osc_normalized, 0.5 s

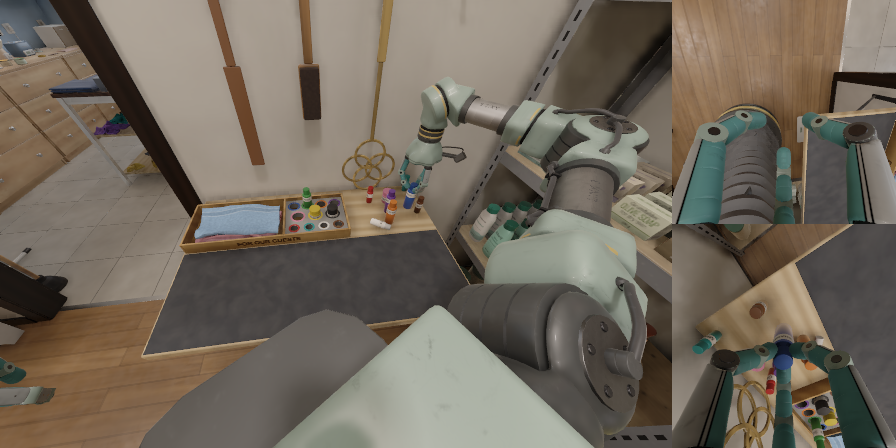R 406 -567 134, 1 0 -100, -3 100 0, 16, tips 0 -17 146, 14 8 147, -14 8 146. L 389 300 145, 18 1 -98, 98 1 18, 48, tips 0 32 147, 27 -16 147, -28 -16 147. Base. Head -36 46. Camera 90 -48 545, 56 -40 -72, -58 -81 0

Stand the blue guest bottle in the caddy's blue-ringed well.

[0.076, 0.154, 0.215, -0.011, 0.009, 0.013, 0.98, 0.000, 0.007, -0.006, -0.006, -0.007, -0.005, 0.007, -0.006, -0.007, 0.000, 0.000, 0.000, 0.000, 0.000, 0.000, 0.32, 0.000, 0.000, 0.000, 0.000, 0.000, 0.000, 0.000, 0.000, 0.000, 0.000, 0.000, 0.000, 0.000, 0.000]
